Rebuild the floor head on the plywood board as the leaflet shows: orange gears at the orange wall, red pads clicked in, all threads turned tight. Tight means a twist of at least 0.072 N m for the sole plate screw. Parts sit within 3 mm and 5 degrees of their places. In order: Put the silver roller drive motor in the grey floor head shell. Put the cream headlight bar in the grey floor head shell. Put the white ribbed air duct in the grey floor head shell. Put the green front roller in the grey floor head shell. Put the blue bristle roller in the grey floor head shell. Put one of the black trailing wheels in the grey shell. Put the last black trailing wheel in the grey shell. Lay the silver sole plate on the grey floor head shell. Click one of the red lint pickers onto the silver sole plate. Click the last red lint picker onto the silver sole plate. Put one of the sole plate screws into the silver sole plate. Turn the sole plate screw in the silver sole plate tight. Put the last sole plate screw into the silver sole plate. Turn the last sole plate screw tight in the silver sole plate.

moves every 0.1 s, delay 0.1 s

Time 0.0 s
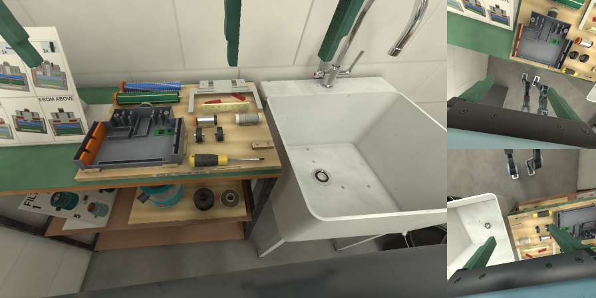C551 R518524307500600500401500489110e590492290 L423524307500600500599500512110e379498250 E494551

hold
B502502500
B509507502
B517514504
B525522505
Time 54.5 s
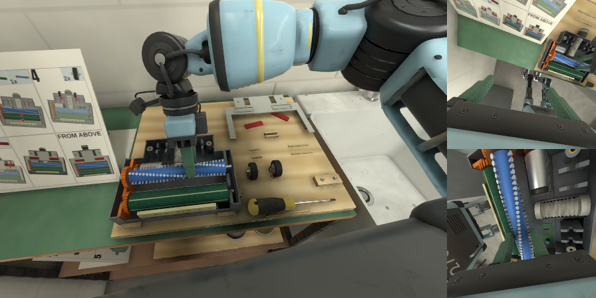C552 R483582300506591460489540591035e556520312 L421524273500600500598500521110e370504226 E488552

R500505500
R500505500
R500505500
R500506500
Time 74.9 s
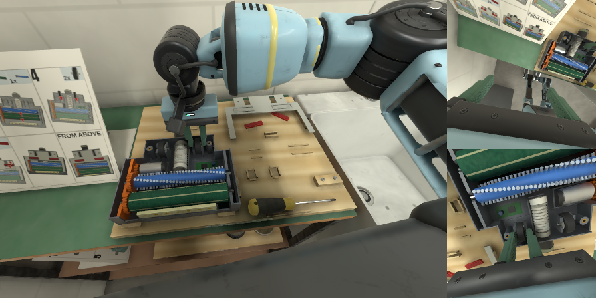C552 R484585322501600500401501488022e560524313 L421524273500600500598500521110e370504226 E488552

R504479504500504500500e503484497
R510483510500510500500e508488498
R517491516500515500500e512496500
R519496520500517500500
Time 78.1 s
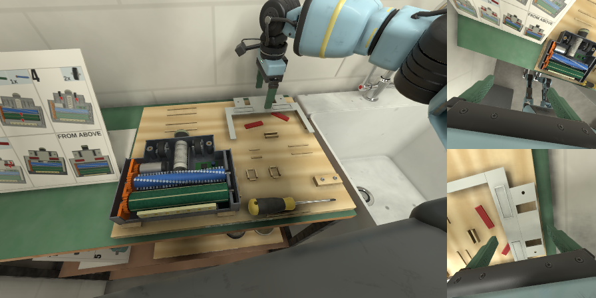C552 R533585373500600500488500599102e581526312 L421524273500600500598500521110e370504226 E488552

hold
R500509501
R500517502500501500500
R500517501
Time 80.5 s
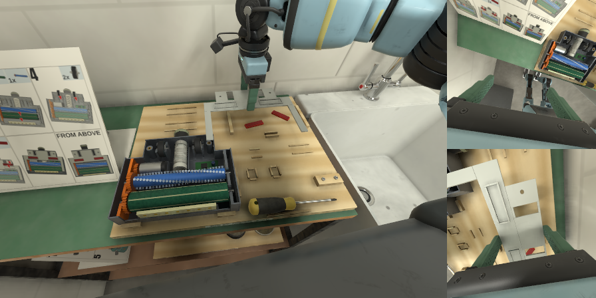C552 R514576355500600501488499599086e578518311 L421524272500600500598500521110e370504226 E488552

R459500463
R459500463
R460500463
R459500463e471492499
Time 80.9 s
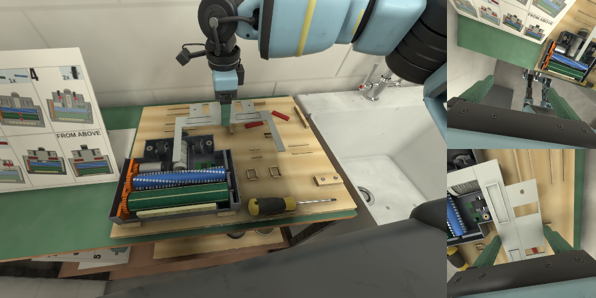C552 R496577338500600501488499599086e569516312 L421524272500600500598500521110e370504226 E488552

R459500463
R460499463
R463501465
R469502472
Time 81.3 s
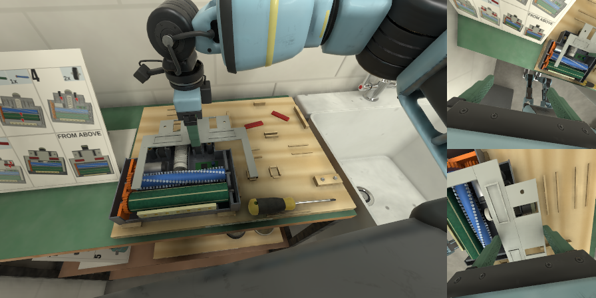C552 R479577323500600501488500599086e555515311 L421524273500600500598500521110e370504226 E488552

R477505479
R487507488500500500500
R494508495
R499506499
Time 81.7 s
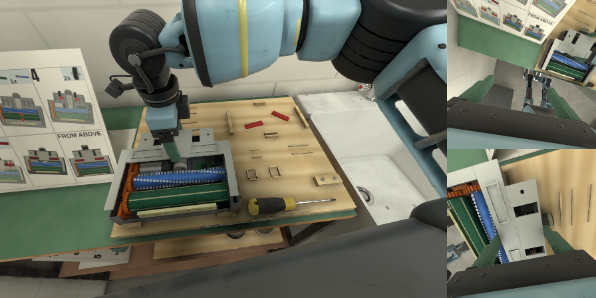C552 R473580317500600501488499599086e549516310 L421524273500600500598500521110e370504226 E488552

R500504500
hold
R500501500
hold
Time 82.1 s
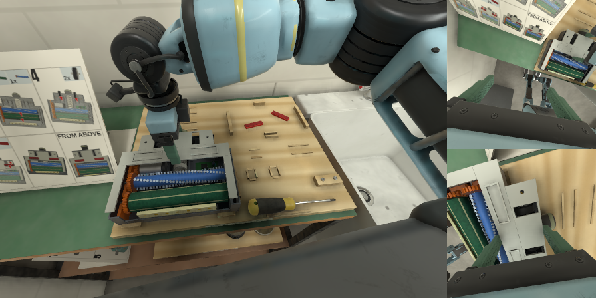C552 R473581317500600501488499599086e549516310 L421524273500600500598500521110e370504226 E488552

hold
hold
R500500500
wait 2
R501500500
R502502499500500501500
R502503499500500502500
R501505499500500502500
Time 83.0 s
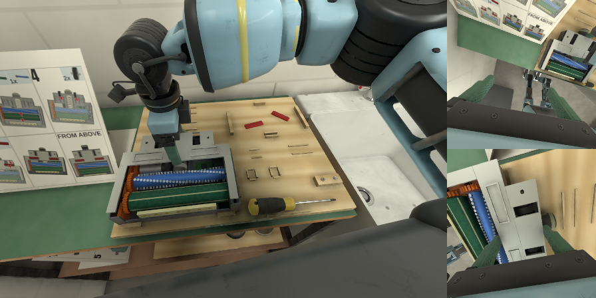C552 R473582316499600501488499599086e550517310 L421524273500600500598500521110e370504226 E488552

R500504500
R500502500500500501500
R499501500501500501500
hold
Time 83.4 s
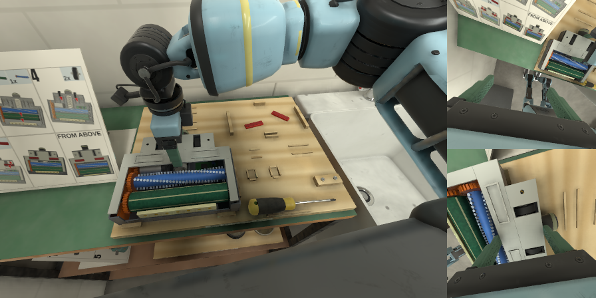C552 R473583316497600501488499599086e551517311 L421524273500600500598500521110e370504226 E488552

R500501500501500501500
R502500500
R502500500
R501500500501500498500
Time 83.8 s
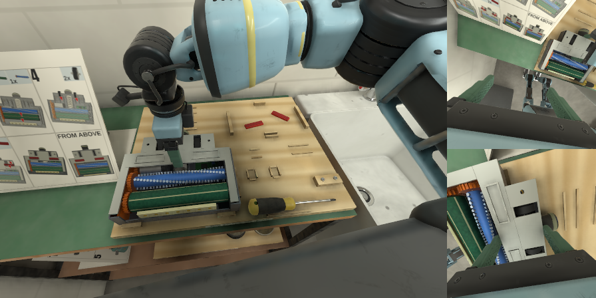C552 R473584316496600502488498599086e552517311 L421524273500600500598500521110e370504226 E488552

R500501500
R500502500501500498500
R500501500501500498500
R500500499
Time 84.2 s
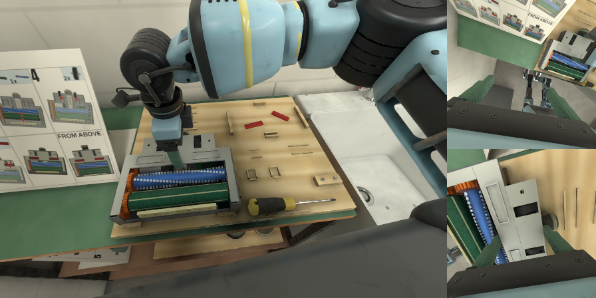C552 R473584316499600503488497599086e550517310 L421524273500600500598500521110e370504226 E488552

R500500498
R500501498
R500501500499500500500
R499502500498500500500
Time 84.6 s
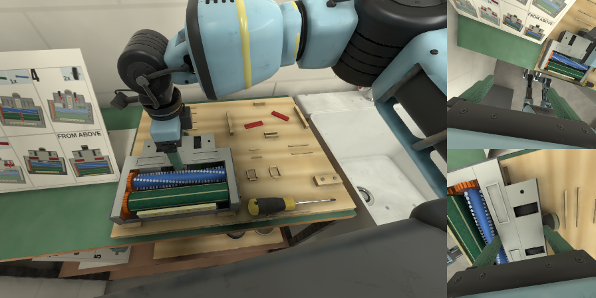C552 R473584316500600503488497599086e550517310 L421524273500600500598500521110e370504226 E488552

R499502500
hold
hold
R500500500
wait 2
R500500500500500500510
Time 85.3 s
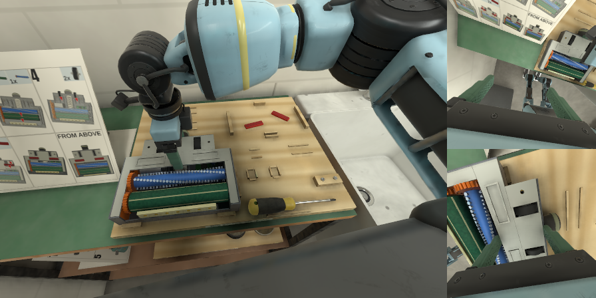C552 R473585316500600502488498599086e550518311 L421524273500600500598500521110e370504226 E488552

R500500500500500500505
hold
hold
hold
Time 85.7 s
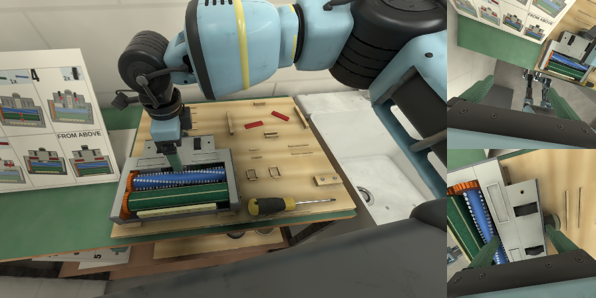C552 R473585316500600502488498599096e550518311 L421524273500600500598500521110e370504226 E488552

hold
R500495500
R501485500
R509480505500499500500
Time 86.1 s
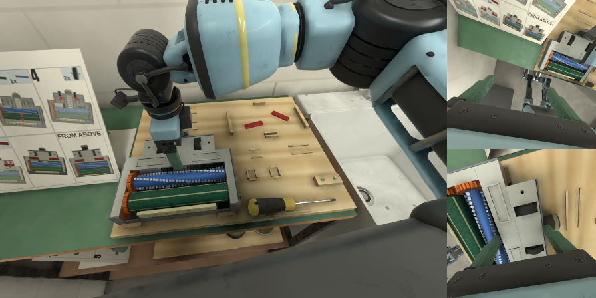C552 R473582316500600502488498599091e550516310 L421524273500600500598500521110e370504226 E488552

R524484515500497500500e525491501
R537491524499496500460e536496503
R544496528499495500460e540500503
R545500528500495500460e540503502
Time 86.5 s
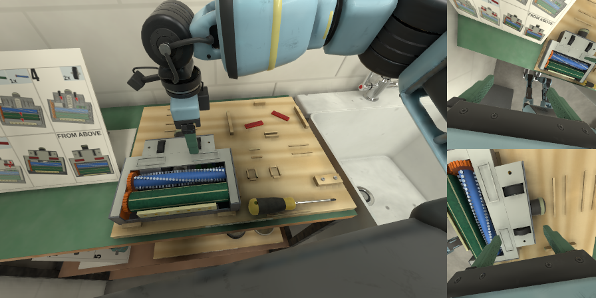C552 R487577325500600501483499598073e563514311 L421524273500600501598500521110e370504226 E488552

R545501528500495500460e539504500
R545500528499495500470e537504498
R545500529499495500500
R546500529500495500500
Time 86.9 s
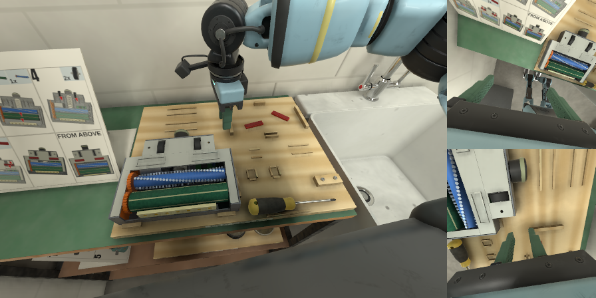C552 R506577337499600500475499597028e579516311 L421524273500600500598500521110e370504226 E488552

R546501529500495499500
R542505527500496499500
R535514523500496500500
R525521516
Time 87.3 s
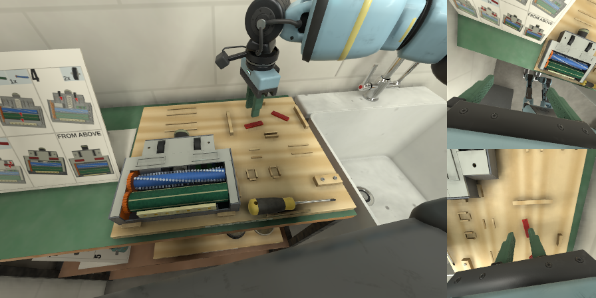C552 R524580349499600500469499595028e591520309 L421524273500600501598500521110e370504226 E488552

R514524509500499499500
R505521503e500505501
R501514501e499503501
R499507500e499503501
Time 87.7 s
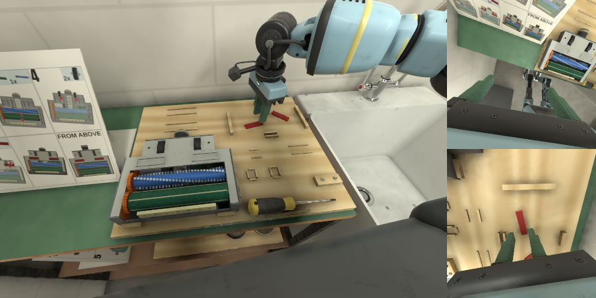C552 R528589351500600500468500595028e592524309 L421524273500600500598500521110e370504226 E488552

R500505500e501503500
R500503500e501502500
R500502500
hold
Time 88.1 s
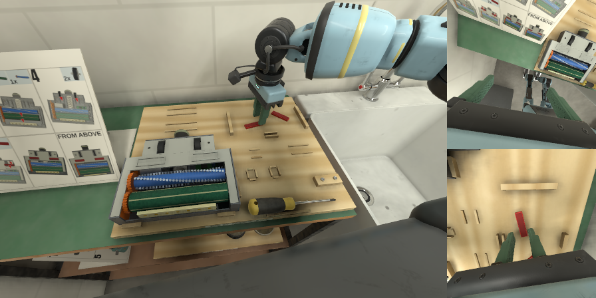C552 R528590351500600500468500595028e592525309 L421524273500600500598500521110e370504226 E488552

hold
hold
R499505501
R498510502
R498511502
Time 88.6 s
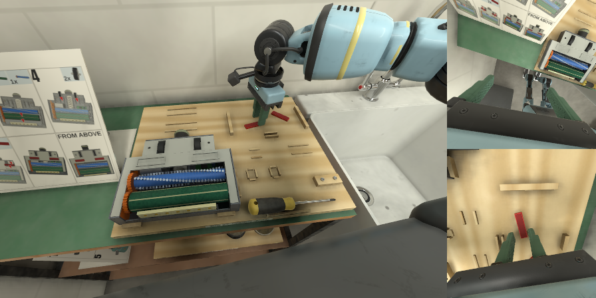C552 R527593351500600500468500595028e592526310 L421524273500600500598500521110e370504226 E488552

R499507501
R500504500
R500503500
hold
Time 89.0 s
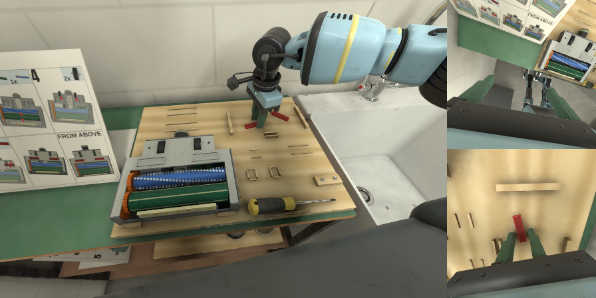C552 R527595352500600500468500595028e591527310 L421524273500600500598500521110e370504226 E488552

hold
R500500500500499500478
hold
hold
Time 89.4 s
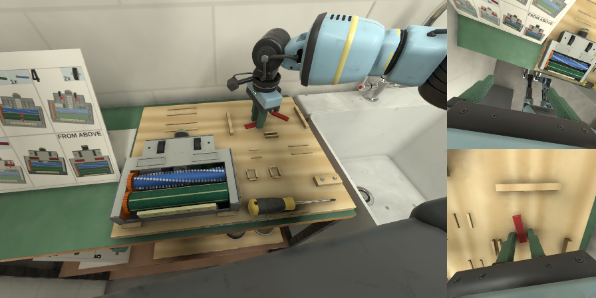C552 R527595352500600500467500594015e591527310 L421524273500600500598500521110e370504226 E488552

hold
R500498500
R500489499
R499477499
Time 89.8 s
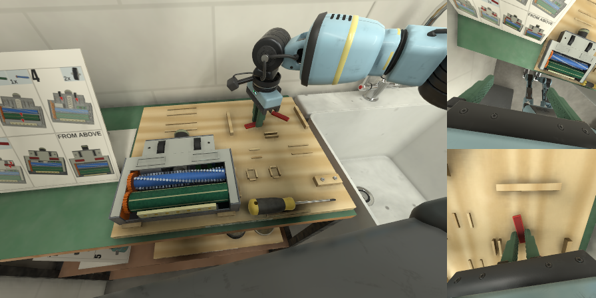C552 R527593351500600500467500594015e591527310 L421524273500600500598500521110e370504226 E488552

R496464497499501500500
R490458493e493478498
R475467484500502500500e485479500
R461482476500503500500e477486503
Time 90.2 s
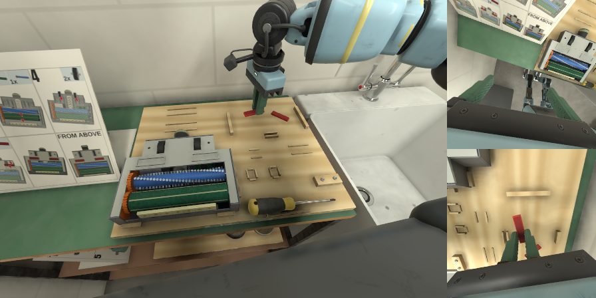C552 R522578348500600500469500595015e588519309 L421524273500600500598500521110e370504226 E488552

R454493472500504500500e472493505
R453497472500504500500e468494505
R454501471500504500500e467495504
R453500471500504500500e465494502
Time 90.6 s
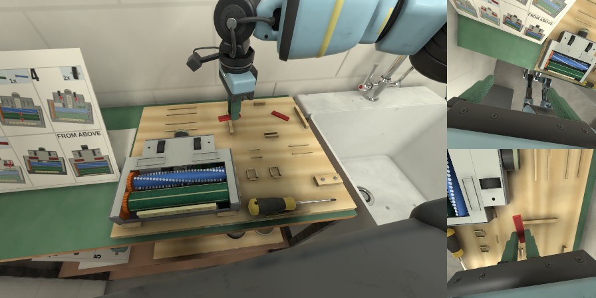C552 R502576336500600500474500597015e575515311 L421524273500600500598500521110e370504226 E488552

R453500470500504501500
R452500470500505501500
R453500471500505500500
R453501471500504500500
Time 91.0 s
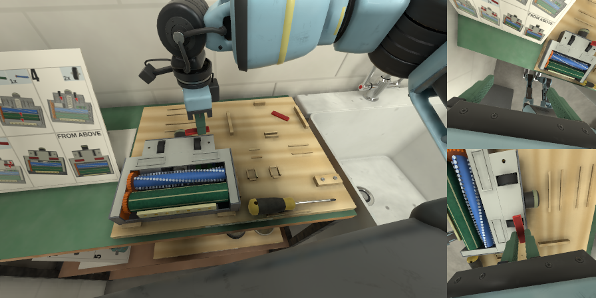C552 R482576323500600500481500598015e558514311 L421524273500600500598500521110e370504226 E488552

R454500471500504500500
R456500472500504501500
R464504477500503501500
R474508484500502500500e475501492
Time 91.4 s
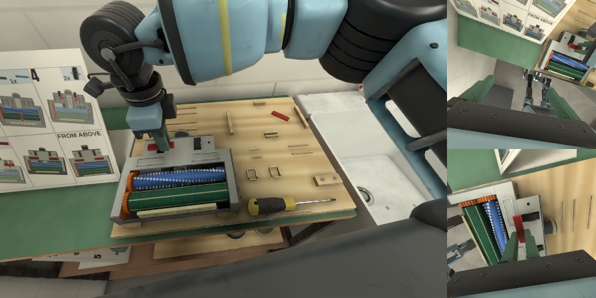C552 R464577311500600500487500599015e541515307 L421524273500600500598500521110e370504226 E488552

R485509491
R493509496
R499507499
R500504500
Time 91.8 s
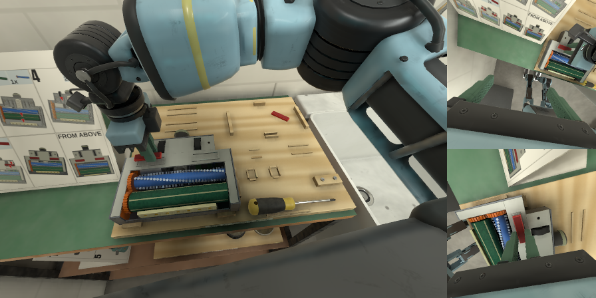C552 R460581308500600500487500599015e536516306 L421524273500600500598500521110e370504226 E488552

R500502501
R500502500
hold
hold
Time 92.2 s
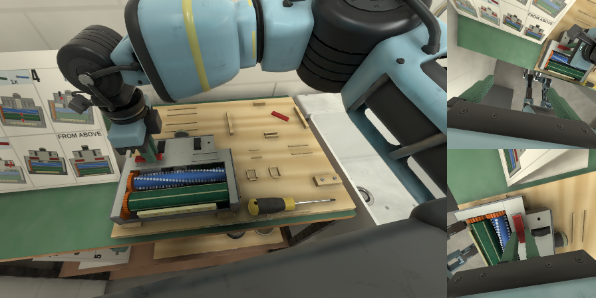C552 R460581309500600500487500599015e536516306 L421524273500600500598500521110e370504226 E488552

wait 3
R501502500500501500500
R502504499
R501506499500501500500
R500507500
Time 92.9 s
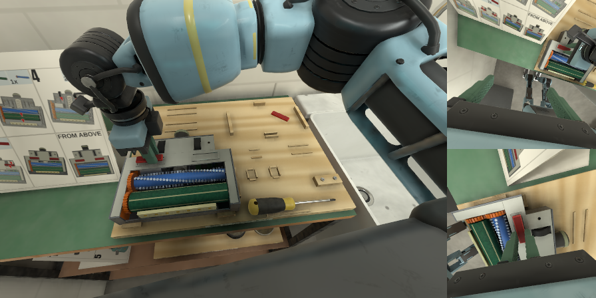C552 R460582308500600500488500599015e537517307 L421524273500600500598500521110e370504226 E488552

R500509500
R500511500
R500512500
hold
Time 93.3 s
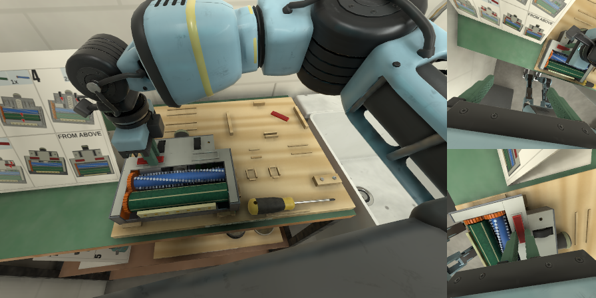C552 R460584309499600500489500599015e537518307 L421524273500600501598500521110e370504226 E488552

hold
R500504500
R500499500500500499510
R500498500500500499507
hold
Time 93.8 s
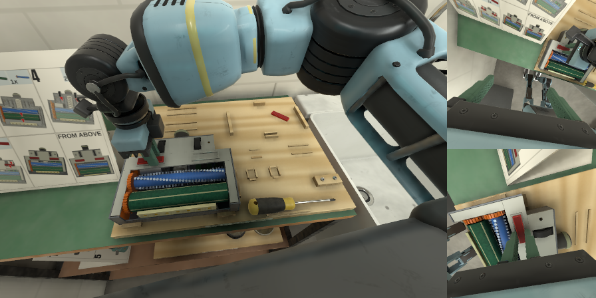C552 R460583308500600500489500599024e537517306 L421524273500600500598500521110e370504226 E488552

hold
R500498500
R501489501
R505482503500502500500
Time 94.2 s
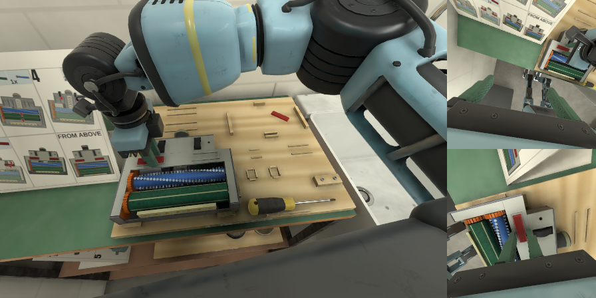C552 R460583308501600500489500599022e537516306 L421524273500600500598500521110e370504226 E488552

R521485512500506501500
R537494521500509500500
R545499527500511500500
R546501528500511500506e544497507
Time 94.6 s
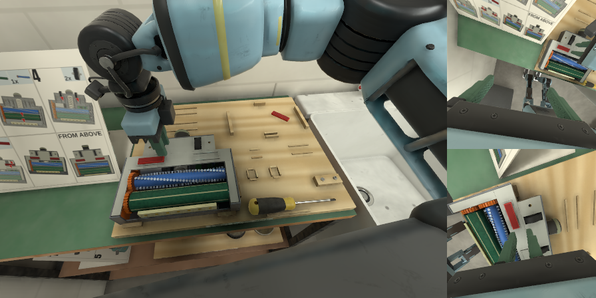C552 R471578315500600500498500600022e550514310 L421524273500600501598500521110e370504226 E488552

R546500527500512500500e543496504
R546500527500512500500e541497502
R547500528500512500500
R547500528499512500500
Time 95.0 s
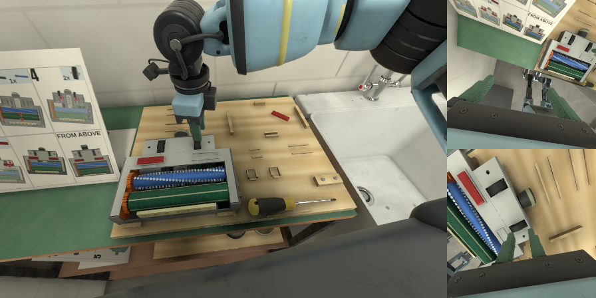C552 R491578327499600500516500599028e568513311 L421524273500600501598500521110e370504226 E488552

R547501527499512499500
R546500527500511499500
R547500527500511500500
R547500527500512500500
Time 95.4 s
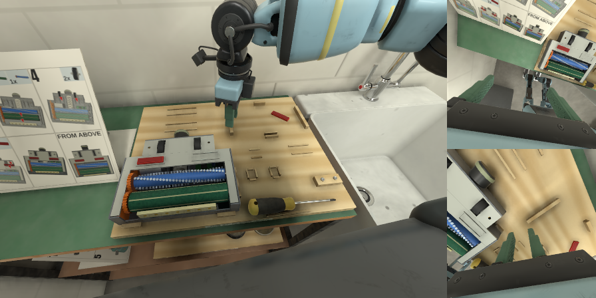C552 R511578339500600500533500594028e584515309 L421524273500600500598500521110e370504226 E488552

R547500527500512500500e528500492
R546500527500512500500
R546500527500512500500
R546502527500512499500
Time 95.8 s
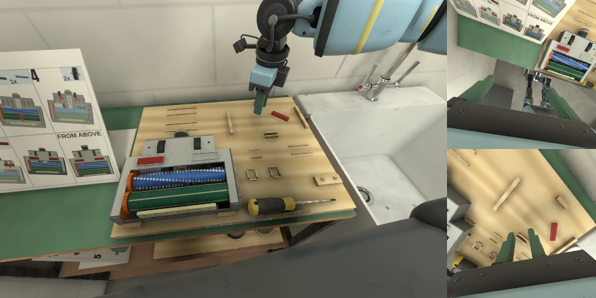C552 R531578351499600500549501587028e596516306 L421524273500600500598500521110e370504226 E488552

R541509524500510499500
R534517520500508500500
R521523513500505500500
R510523506500503500500
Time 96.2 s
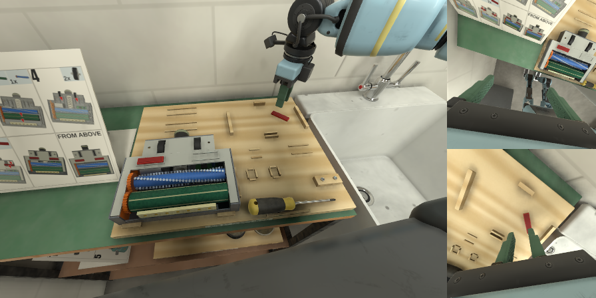C552 R547583360499600499561501579028e601521305 L421524273500600500598500521110e370504226 E488552

R502519502
R500512500
R499506500
R500503500
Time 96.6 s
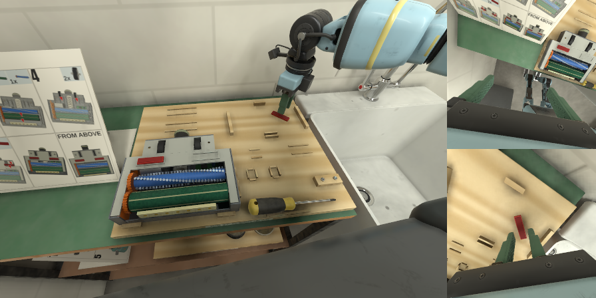C552 R548590361499600499562501578028e601524306 L421524273500600500598500521110e370504226 E488552

R500502500
hold
hold
hold
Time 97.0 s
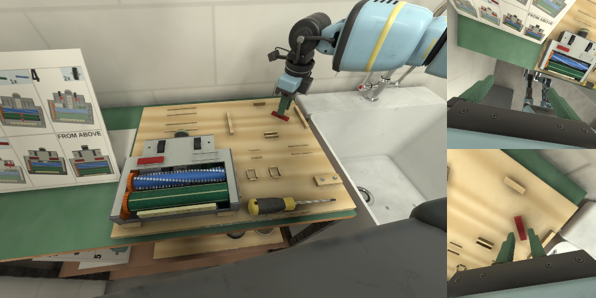C552 R548590361499600499562501578028e601524306 L421524273500600500598500521110e370504226 E488552

R499506500500499500500
R498511501
R498511501500499500500
R499507501
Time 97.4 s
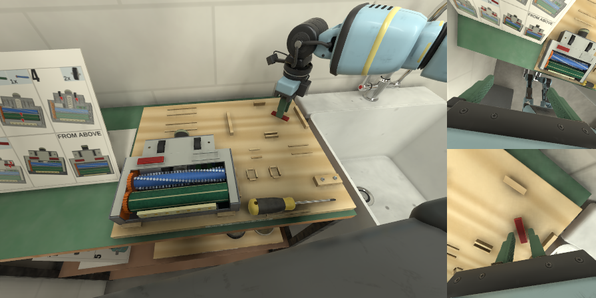C552 R548594361499600499561501579028e601525306 L421524273500600500598500521110e370504226 E488552

R499504500
R500503500
hold
R500501500
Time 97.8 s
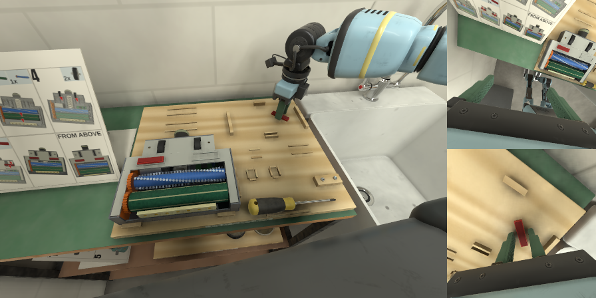C552 R548595361499600499561501579028e600526306 L421524273500600500598500521110e370504226 E488552

R500501500500500500479e500498500
Re500497500
hold
R500500500
